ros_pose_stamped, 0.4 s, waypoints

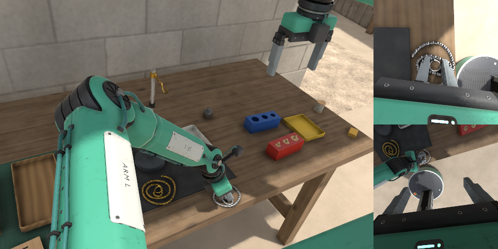R 536 -259 440, 0 0 -100, 0 -100 0, 110. L 533 -174 12, -4 -50 -87, -100 8 0, 24. Camera 68 241 742, 69 -36 -62, -39 -92 10
right_pose: {position: {x: 0.5356, y: -0.2587, z: 0.4400}, orientation: {x: -1.000, y: 0.000, z: 0.001, w: 0.000}}
right_gripper: {position: 0.1100}
left_pose: {position: {x: 0.5334, y: -0.1740, z: 0.0124}, orientation: {x: 0.653, y: -0.712, z: 0.176, w: 0.189}}
left_gripper: {position: 0.0238}

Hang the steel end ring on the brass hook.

right_pose: {position: {x: 0.5357, y: -0.2588, z: 0.4400}, orientation: {x: -1.000, y: 0.000, z: 0.001, w: 0.000}}
left_pose: {position: {x: 0.5444, y: -0.1583, z: 0.1531}, orientation: {x: 0.614, y: -0.749, z: 0.159, w: 0.190}}
left_gripper: {position: 0.0189}
